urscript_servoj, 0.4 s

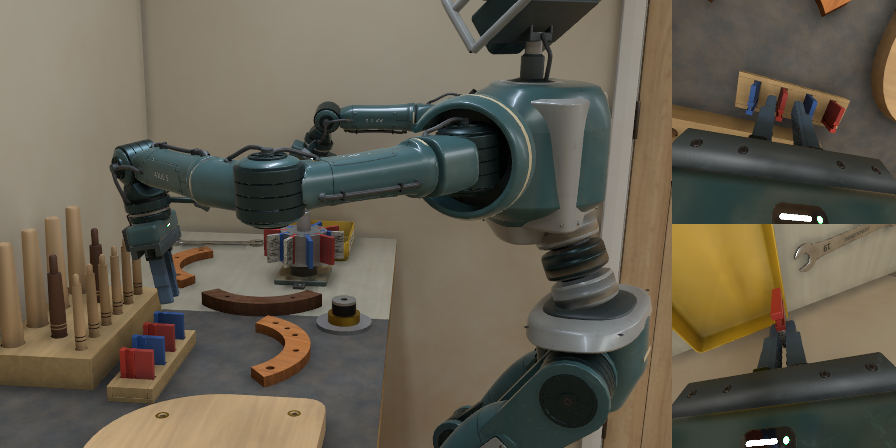R joints 86 37 -87 63 -106 68 -88, 672 -297 866, 40 -4 -91, 83 44 35, 7. L joints 84 64 -85 82 95 -97 -135, 459 410 859, -17 -7 -98, -44 90 1, 21. Torso joints 307. Base. Camera -347 1281 1271, 49 -84 -25, -86 -50 1
servoj([1.4933, 0.6474, -1.5145, 1.0927, -1.8535, 1.1954, -1.5354]) # right
rq_move(239) # right
servoj([1.4706, 1.1200, -1.4872, 1.4351, 1.6518, -1.6937, -2.3644]) # left
rq_move(205) # left
set_torso([0.307])
set_base([0.000, 0.000, 0.0000])

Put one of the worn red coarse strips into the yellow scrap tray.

servoj([1.3907, 0.6301, -1.5271, 1.0244, -1.8838, 1.0569, -1.5424]) # right
rq_move(255) # right
servoj([1.4700, 1.1167, -1.4862, 1.4275, 1.6456, -1.6960, -2.4079]) # left
